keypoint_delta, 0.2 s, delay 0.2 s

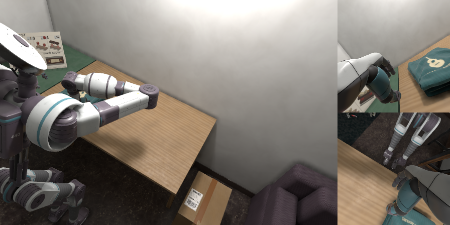R -389 1075 981, 31 79 53, -40 61 -68, 60, tips 21 18 153, 30 98 155, 5 98 155. L -747 1076 1192, 22 86 46, -38 51 -77, 59, tips 21 -18 153, 30 -98 154, 6 -99 155. Base. Camera 2027, 11 72 69, 99 -15 0

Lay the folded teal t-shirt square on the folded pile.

R505494499502498502498503495t500499500i500501500m500502500 L497494503497502494500499502t500500500i500500500 B500500500
